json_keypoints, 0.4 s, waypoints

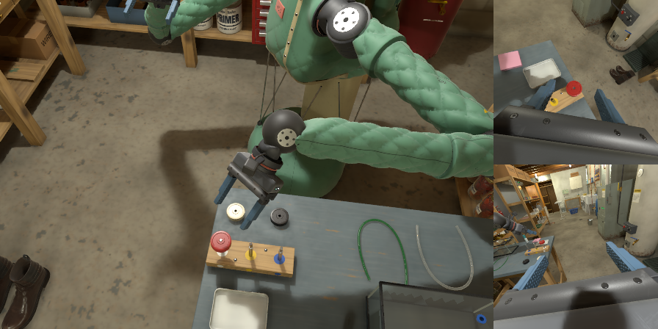R 622 2 1129, 63 76 -17, 77 -64 4, 110. L 668 604 1016, 68 19 -71, 26 -97 -2, 75. Camera 822 957 1742, -27 -51 -82, -88 47 0
{"right": {"points": [545.7, -88.3, 1149.1, 571.5, 43.6, 1125.8, 671.7, -39.0, 1131.5]}, "left": {"points": [586.2, 580.7, 1101.2, 680.1, 557.8, 1015.6, 655.8, 649.6, 1017.1]}}

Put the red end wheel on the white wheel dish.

{"right": {"points": [546.3, -87.9, 1148.5, 572.1, 44.1, 1125.3, 672.3, -38.4, 1131.1]}, "left": {"points": [628.9, 578.4, 1034.0, 717.3, 567.6, 941.3, 679.8, 651.6, 941.5]}}
